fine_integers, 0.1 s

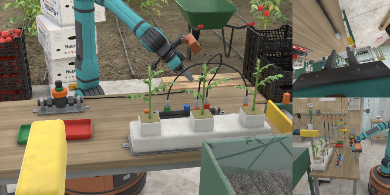R 432 525 73, -12 67 -73, -99 -15 3, 32. Camera 1975 479 705, -90 -8 -43, -9 100 -1
43229,52480,7287,-19275,16829,7952,3198

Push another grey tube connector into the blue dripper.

43234,52526,6205,-19853,15623,8255,3198
